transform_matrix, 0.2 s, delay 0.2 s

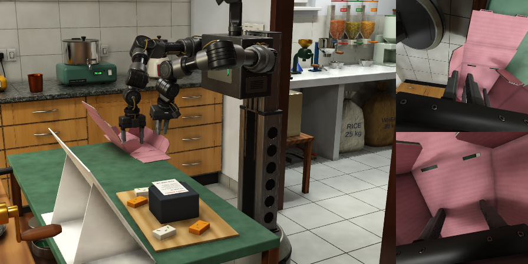R 570 -13 15, 0 0 -100, -100 1 0, 70. L 503 146 94, -2 -34 -94, 100 -9 1, 17. Base. Camera 1335 1938 618, -47 -84 -26, -87 49 0
right matrix: -0.007 -1.000 0.001 0.570 -1.000 0.007 0.003 -0.013 -0.003 -0.001 -1.000 0.015; gripper: 0.070
left matrix: 0.087 0.996 -0.020 0.503 0.936 -0.089 -0.342 0.146 -0.342 0.011 -0.940 0.094; gripper: 0.017
base: 0.000 0.000 0.000

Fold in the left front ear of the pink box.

right matrix: -0.007 -1.000 -0.002 0.570 -1.000 0.007 0.002 -0.014 -0.002 0.002 -1.000 0.007
left matrix: 0.167 0.984 -0.056 0.441 0.925 -0.176 -0.338 0.165 -0.342 0.005 -0.940 0.065; gripper: 0.000
